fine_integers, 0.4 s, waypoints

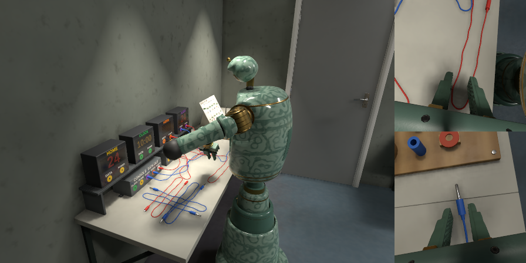R 257 -503 42, 3 -44 -90, -100 -9 1, 26. L 262 13 127, -5 -44 -90, -99 11 0, 25. Base. Camera -158 1192 753, 38 -86 -34, -92 -39 -2
25693,-50348,4172,20593,-18852,4622,2616,26185,1334,12659,18509,-20619,4263,2546,0,0,0

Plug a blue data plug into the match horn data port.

25640,-50587,1576,20612,-18857,4641,2616,26182,1346,12658,18506,-20617,4263,2546,-13,-2,-1
